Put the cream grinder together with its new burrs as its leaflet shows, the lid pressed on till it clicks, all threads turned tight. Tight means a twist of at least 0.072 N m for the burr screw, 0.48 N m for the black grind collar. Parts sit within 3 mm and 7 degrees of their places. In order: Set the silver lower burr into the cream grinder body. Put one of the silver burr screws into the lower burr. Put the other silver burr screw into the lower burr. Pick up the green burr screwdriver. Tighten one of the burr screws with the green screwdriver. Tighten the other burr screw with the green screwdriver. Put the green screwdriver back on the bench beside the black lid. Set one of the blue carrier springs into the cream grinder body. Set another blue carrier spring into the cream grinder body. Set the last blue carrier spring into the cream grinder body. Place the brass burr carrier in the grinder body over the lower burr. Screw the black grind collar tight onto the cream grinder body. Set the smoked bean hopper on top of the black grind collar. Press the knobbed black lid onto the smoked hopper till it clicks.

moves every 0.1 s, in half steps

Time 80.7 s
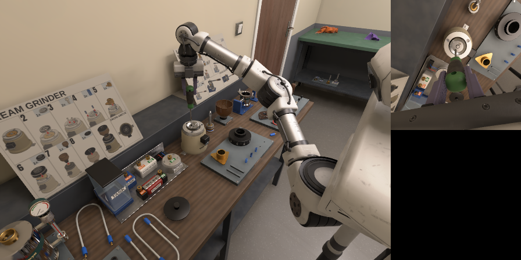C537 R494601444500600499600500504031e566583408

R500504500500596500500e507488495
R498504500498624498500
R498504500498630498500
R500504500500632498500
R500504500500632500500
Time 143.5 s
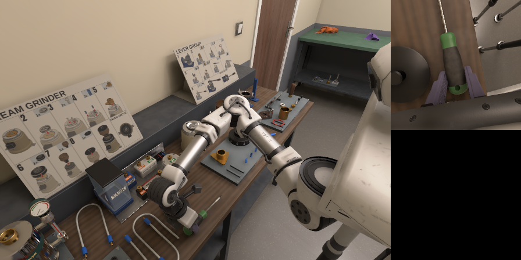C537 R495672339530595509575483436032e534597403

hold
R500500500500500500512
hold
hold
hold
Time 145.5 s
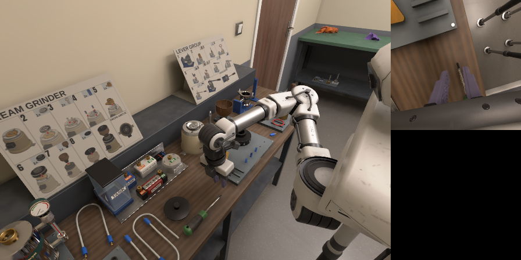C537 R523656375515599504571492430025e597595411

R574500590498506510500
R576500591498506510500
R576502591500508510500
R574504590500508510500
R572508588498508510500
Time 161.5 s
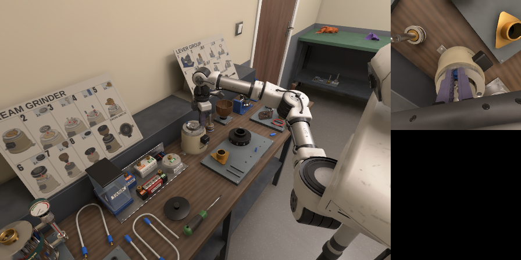C537 R506644450499600499534500406011e588599414

hold
hold
hold
R500490500
R500472500
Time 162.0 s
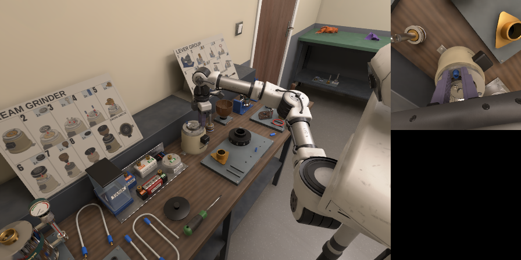C537 R506643450499600499534500406020e588599414

R507462497500496500506
R522470494500490500500
R544488486500480500500
R561502480500470500500
R575512474500464500500
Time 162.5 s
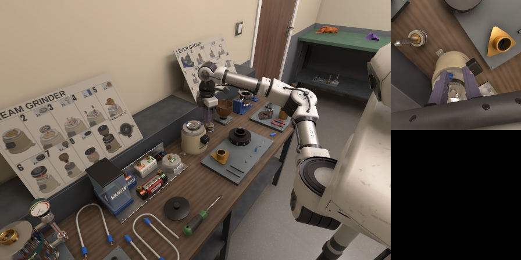C537 R513638448499600500546500411026e595597412

R579518473500462500500
R581520473500462500500
R581522473500462500500
R581526473498462500500
R578526475498462500500e576512464
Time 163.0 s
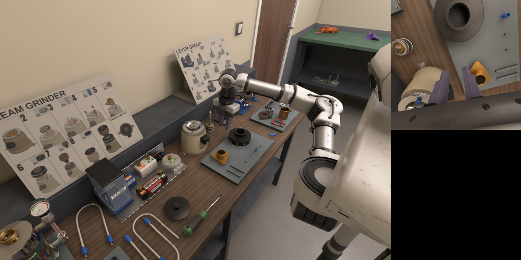C537 R533643441499600500572501431026e616602406

R578528475500462500500e574500458
R579528473500462500500e572504455
R579530473500462500500
R579534473498462500500
R579536473500462498500
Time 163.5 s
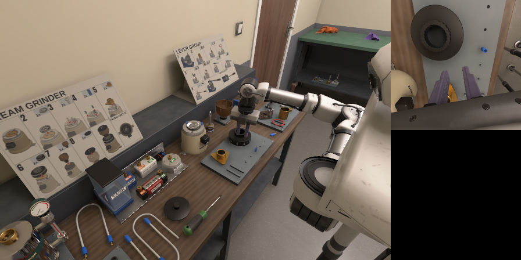C537 R553651435499600500591501458026e634605395

R579538473500462498500
R570538477500466500500
R552538484498476500500
R531528490498486500500
hold
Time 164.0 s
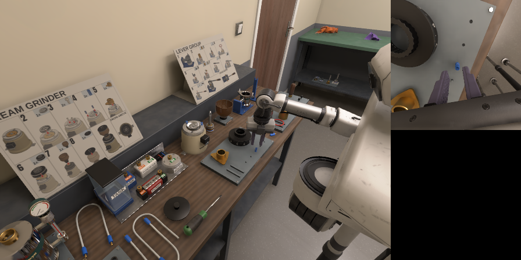C537 R568660430500600500598500482026e646612385

R502502498500498500500
hold
hold
R500514500
R500526500
R500532500
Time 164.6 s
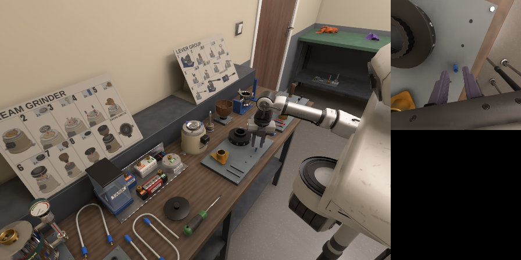C537 R568662430500600500598500483026e646614384

R500526500
R500518500
R500510500
R500504500
hold
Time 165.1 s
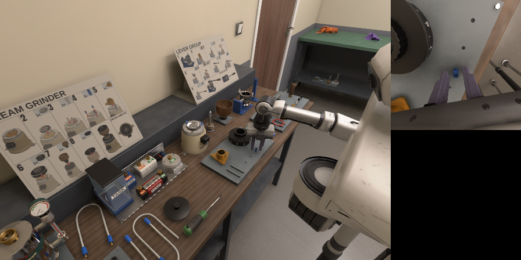C537 R568667430500600500598500483026e647616384

R500500500500500500496
hold
hold
R500500500500500500496
hold
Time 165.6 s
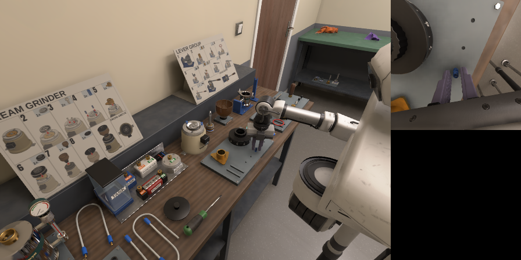C537 R569667430500600500598500483018e647616384

R500500500500500500496
hold
R500500500500500500496
hold
R500500500500500500497
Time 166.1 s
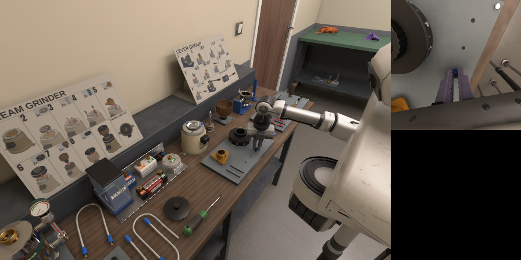C537 R569667430500600500598500483009e647616384

hold
hold
R500496500
R500480500
R496462499
R481452502
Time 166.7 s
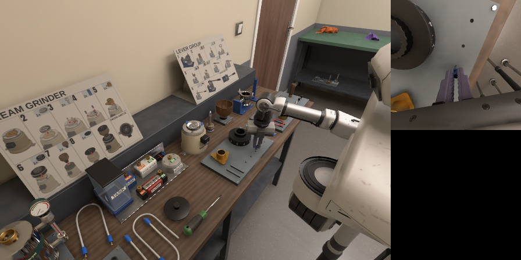C537 R568662430500600500598500483009e646614384

R462452505
R433452507
R413450509
R400452511
R396454510
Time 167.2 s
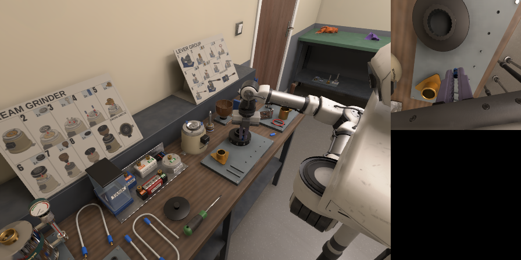C537 R549650432500600499598500483009e634606396

R394458510
R394460510
R396462512
R394464511
R394466511
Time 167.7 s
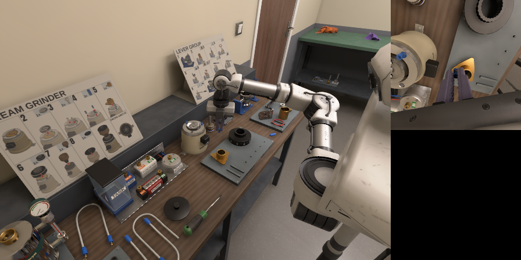C537 R522640434500600499598500483009e610598408

R392468511
R392470511
R394476510
R411488509
R433500507
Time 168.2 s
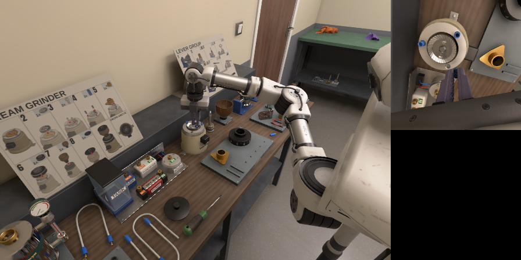C537 R497634436500600499598500483009e585594413

R464516505
R485526501
R498522500
R500510500
hold
hold
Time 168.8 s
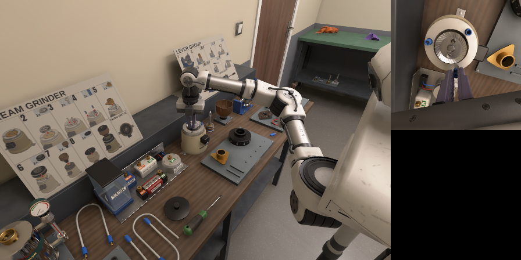C537 R494638436499600500598501483009e581596414

R500512500
R500524500
R500530500
R500526500
R500516500
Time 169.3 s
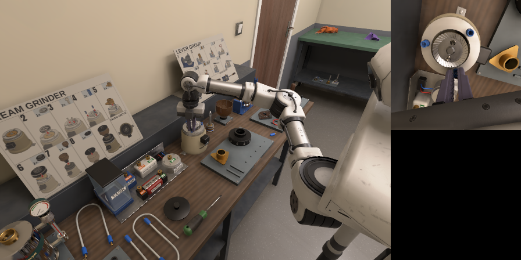C537 R494643436499600499598501483009e581598414

hold
hold
R500502500500500500511
hold
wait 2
R500500500
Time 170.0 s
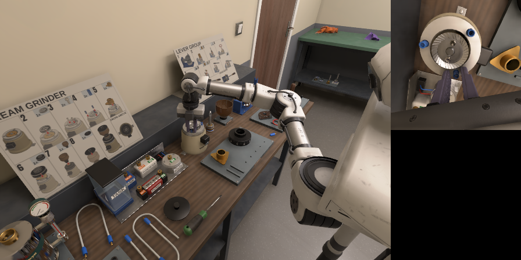C537 R494644436499600500598501483020e581599414

hold
R500496500500500500540
R500480500500500500540
R504462499500500500528
R518460491
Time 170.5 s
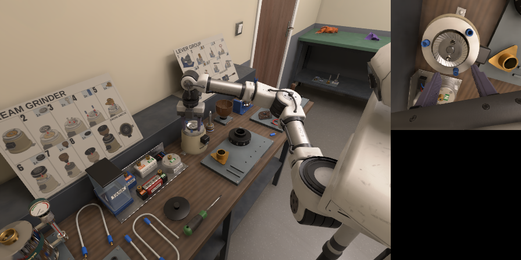C537 R494640436499600499598501483062e581597414

R538472481
R566494466
R587512454
R596530446
R596544446
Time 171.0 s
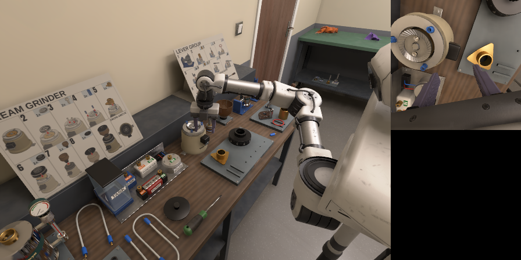C537 R511639428499600500598501483061e599597411

R587558452
R573568460
R549568471
R525556485
R509532494500500498500
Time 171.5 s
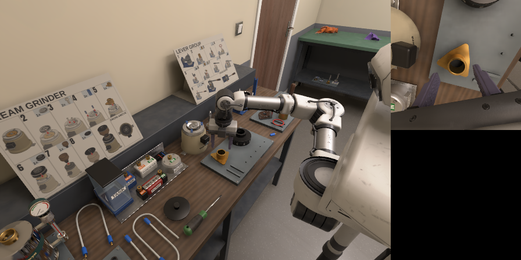C537 R527654419499600500598501483061e616604406

R502512498
hold
hold
R500518500
R498538500
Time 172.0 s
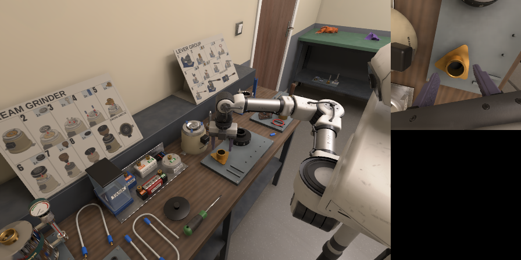C537 R527657419500600500598500483061e616605407

R498548500
R498542500
R500526500
R500512500
R500504500
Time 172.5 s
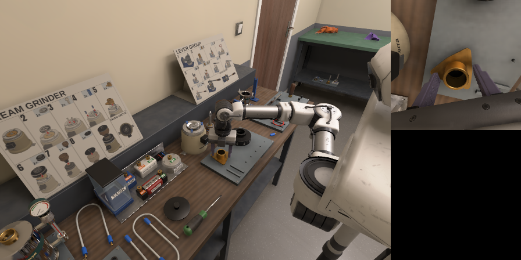C537 R527665419500600500598500483061e617609407

hold
R500500500
R500498500500500500460
R500498500500500500460
R500500500500500500460
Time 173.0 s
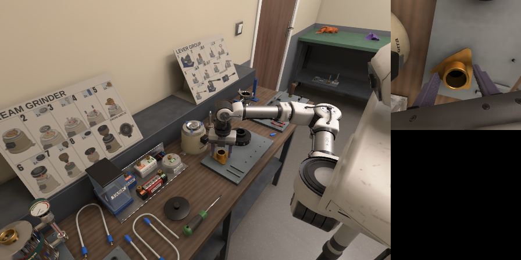C537 R527665419500600500598500483061e617609407

hold
R500500500500500500460
R500500500500500500490
R500496500500500500490
R500478500500500500490
R500454502
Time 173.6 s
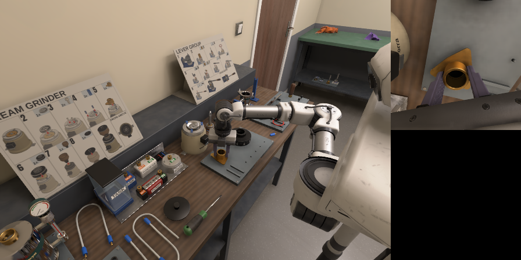C537 R527664419500600500598500483041e617609407

R495424507500502500500
R487404512500504500500
R475396522500508500500
R465402532500512500500
R452416546500516500500
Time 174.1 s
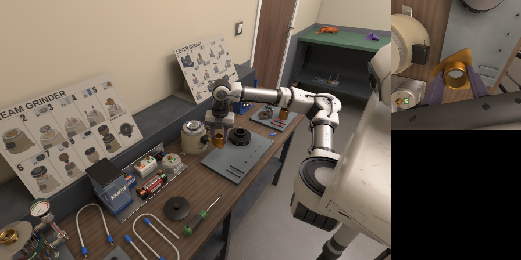C537 R522642423500600500597500478041e611598407

R440430555500520500500
R430448564500524500500
R425466569500526500500
R422486572502526500500
R425500569502524500500
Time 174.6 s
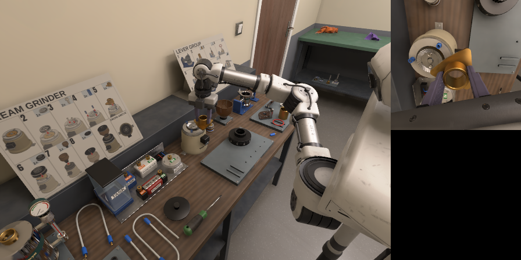C537 R505631439500600499591500459041e589591411

R442512554502518500500
R462516537502514500500
R482512519
hold
hold
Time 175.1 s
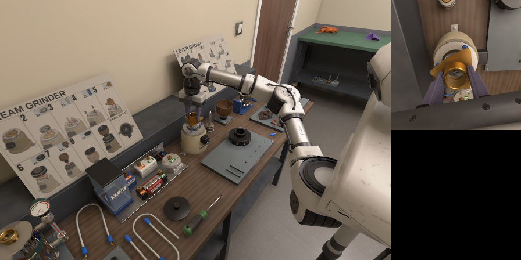C537 R496633447500600500586500450041e578593413

hold
R500510500
R500520500
R502526500
R502520500
